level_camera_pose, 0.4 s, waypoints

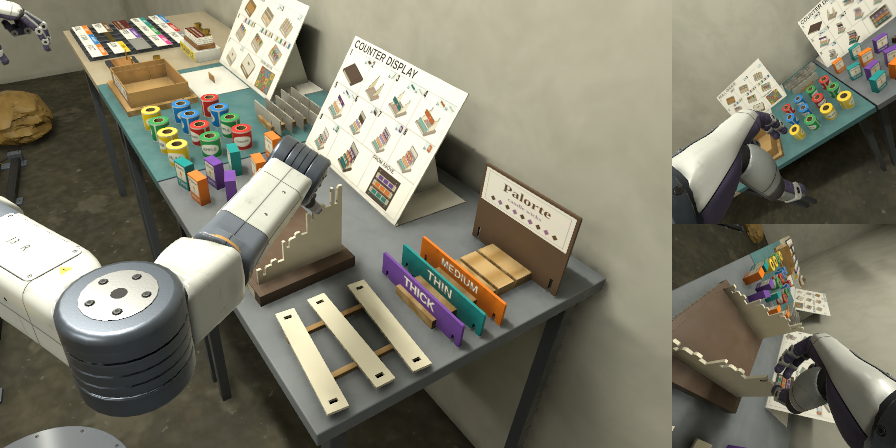R -42 504 750, 38 84 38, -50 -16 85, 16, tips 15 32 124, 24 62 125, 6 62 125, -10 40 66, -22 39 59. L -699 391 1188, 15 98 9, -84 18 -51, 76, tips 15 -1 125, 24 -92 125, 6 -92 125, -10 -40 66, -21 -39 59. Base. Camera 664, 0 59 81, 100 0 0
R489626438538584538450484585016t500500500i500500500m500500500r500500500l500500500 L325598547515598509416518449076t500500500i500500500m500500500r500500500l500500500 B500500500

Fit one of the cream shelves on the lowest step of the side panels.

R490625434538589524485480597016m500499499 Lt500500499
